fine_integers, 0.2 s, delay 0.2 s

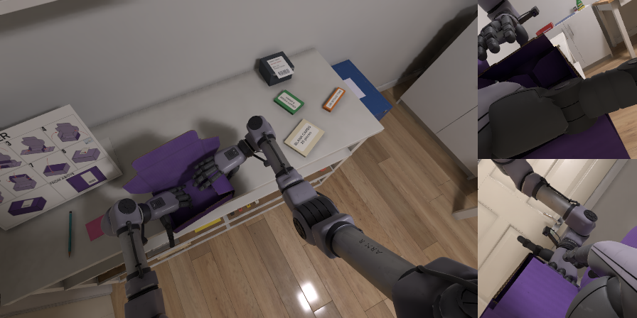R 489 -73 900, -10 53 -84, -10 84 54, 96, tips 16 0 124, 28 128 112, 5 136 116, -19 130 110, -43 116 93. L 465 88 826, -5 -24 -97, -20 95 -23, 73, tips 120 3 40, 24 -84 124, 5 -84 121, -14 -83 119, -42 -112 96. Base. Camera 215 -25 1662, 38 -18 -91, -42 -91 0
48905,-7286,89957,1950,-29485,-8545,9600,1616,-3,12370,2843,12819,11205,500,13611,11562,-1855,13049,11022,-4281,11575,9276,46509,8789,82593,3048,-30338,3659,7272,11995,346,3997,2391,-8412,12415,500,-8440,12099,-1404,-8280,11923,-4202,-11228,9590,0,0,0

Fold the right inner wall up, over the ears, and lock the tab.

48753,-7961,90434,1939,-28699,-10637,9595,1643,239,12402,2843,13019,11005,500,13627,11552,-1853,13064,11011,-4246,11581,9281,46005,8834,81064,3232,-30162,2960,7221,12015,360,4021,2393,-8336,12427,500,-8374,12213,-1401,-8169,12013,-4214,-11383,9441,14,4,2
